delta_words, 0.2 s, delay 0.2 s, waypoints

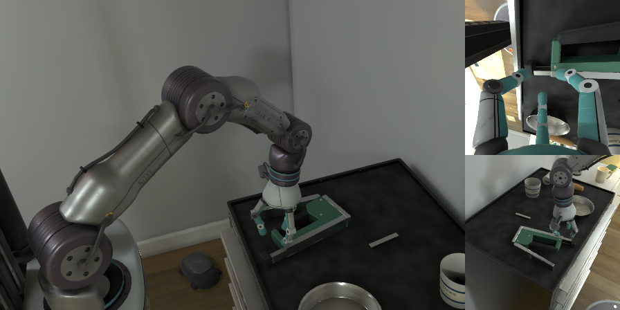R 10 768 805, -16 98 -11, 98 15 -12, 45, tips 0 -29 123, 25 14 123, -25 15 123. Camera 837, -6 57 82, 99 11 0

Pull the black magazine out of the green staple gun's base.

R right 9 up 10 away 22 tipaway 6 ccw 34 tipleft 1 open 1t500500500i501501500m500500500
